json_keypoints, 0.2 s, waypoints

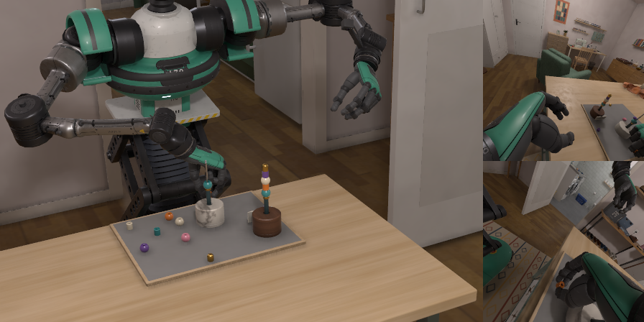R 456 -50 42, 0 0 -100, -4 100 0, 7, tips 15 35 124, 24 56 126, 6 57 126, -10 40 61, -21 39 55. L 505 281 201, 6 -76 -64, -100 -9 1, 31, tips 15 -24 125, 24 -70 125, 6 -70 125, -10 -40 66, -21 -39 60. Base. Camera 2057 -626 884, -84 35 -41, 40 91 -4
{"right": {"points": [456.4, -49.3, 161.5, 456.9, -63.0, 41.6, 455.9, -36.5, 41.5], "thumb": [14.8, 35.0, 124.5], "index": [24.0, 56.4, 125.6], "middle": [6.5, 56.7, 125.9], "ring": [-9.8, 39.8, 60.9], "little": [-21.3, 39.0, 54.9]}, "left": {"points": [498.0, 372.3, 278.4, 479.9, 278.4, 201.4, 531.0, 283.0, 200.9], "thumb": [15.3, -23.5, 124.9], "index": [23.9, -69.6, 125.2], "middle": [6.1, -69.9, 125.1], "ring": [-10.1, -40.0, 65.9], "little": [-21.5, -38.9, 59.5]}, "base": [0.0, 0.0, 0.000]}

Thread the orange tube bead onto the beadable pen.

{"right": {"points": [462.3, -52.0, 204.5, 460.7, -62.3, 84.5, 463.8, -42.6, 84.4], "thumb": [15.2, 41.1, 122.1], "index": [23.1, 52.8, 124.5], "middle": [6.2, 53.7, 124.4], "ring": [-9.9, 40.0, 60.4], "little": [-21.3, 40.0, 53.9]}, "left": {"points": [497.9, 372.5, 278.0, 479.9, 278.5, 201.3, 530.7, 283.0, 200.7], "index": [23.9, -68.9, 125.2], "middle": [6.1, -70.0, 125.0], "ring": [-10.2, -40.1, 65.9], "little": [-20.6, -38.9, 60.0]}}
